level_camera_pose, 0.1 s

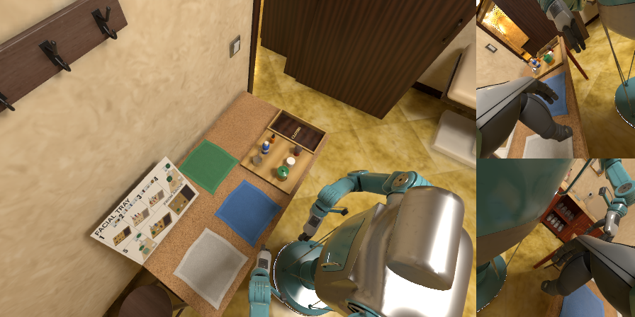R 313 1077 206, 0 100 0, -57 0 -82, 45, tips 15 17 124, 21 77 126, 4 77 125. L 113 1063 78, 0 100 0, -20 0 -98, 63, tips 15 -9 125, 21 -87 126, 4 -88 125. Base. Camera 1223, 1 89 46, 100 -1 0
R578769302500600500443500418045t500500500i500500500m500500500 L528766270500600500480500402063t500500500i500500500m500500500 B500500500

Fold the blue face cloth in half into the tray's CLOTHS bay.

R577770305500600500435500424044i501499500m500499500 L528767272500600500486500401059t500499500m499501500
